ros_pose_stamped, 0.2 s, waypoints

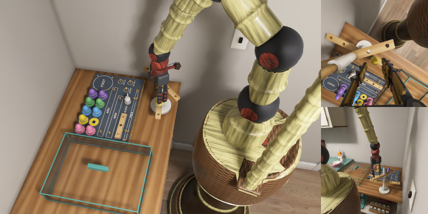R 419 -129 200, 0 -1 -100, -70 71 -1, 48. Base. Camera 147 593 1236, 19 -53 -83, -93 -35 1
pose: {position: {x: 0.4191, y: -0.1285, z: 0.2004}, orientation: {x: 0.380, y: -0.925, z: 0.005, w: 0.001}}
gripper: {position: 0.0479}
base: {forward: 0.0000, left: 0.0000, turn_left: 0.000}

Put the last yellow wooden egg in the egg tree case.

pose: {position: {x: 0.4189, y: -0.1286, z: 0.1891}, orientation: {x: 0.380, y: -0.925, z: 0.003, w: 0.001}}
base: {forward: 0.0002, left: -0.0001, turn_left: 0.000}
